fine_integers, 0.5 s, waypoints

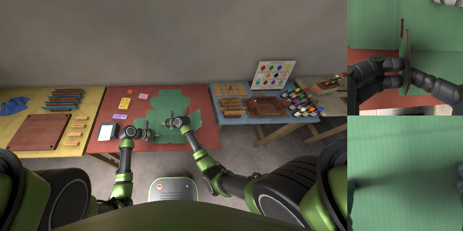R 556 2 19, 43 -4 -90, -3 -100 3, 126, tips 0 -76 146, 12 74 146, -12 75 146. L 445 137 60, 33 -14 -93, -5 -99 13, 0, tips 0 8 128, 12 -8 131, -12 -8 130. Base. Camera 96 0 882, 53 -1 -85, -2 -100 0
55578,186,1864,30259,-274,6908,12610,0,-7580,14554,1151,7398,14629,-1152,7545,14619,44495,13656,6018,29569,-396,5156,0,0,786,12831,1152,-818,13053,-1152,-827,12959,0,0,0

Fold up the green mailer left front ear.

55308,-35,365,30236,-220,6685,11868,0,-6574,14862,1151,7443,14615,-1152,5345,15219,46217,13702,6298,29893,-174,1973,0,0,-241,12143,1151,88,12503,-1151,73,12520,8,6,0
